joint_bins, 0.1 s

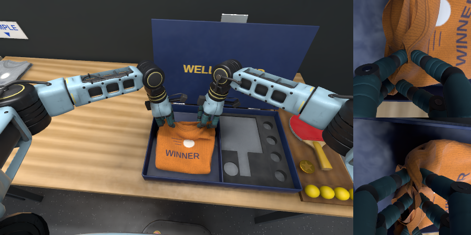R joints 74 23 -90 75 -89 78 43, 498 -59 891, -15 17 -97, -98 -13 13, 2, tips 18 -7 131, 19 11 131, -19 9 133, -19 -6 132. L joints 71 31 -87 86 87 -76 61, 479 76 890, -11 -21 -97, -98 -13 14, 0, tips 19 5 133, 19 -11 135, -19 -28 131, -19 -13 124. Torso joints 745. Base. Head 6 54. Camera 127 7 1435, 58 6 -81, 10 -100 0

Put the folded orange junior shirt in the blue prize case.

130 129 129 130 129 130 129 0 128 128 128 128 128 128 128 128 128 128 128 128 130 129 130 130 129 126 129 0 128 128 128 128 128 128 128 128 128 128 128 128 123 128 128 128 128 128
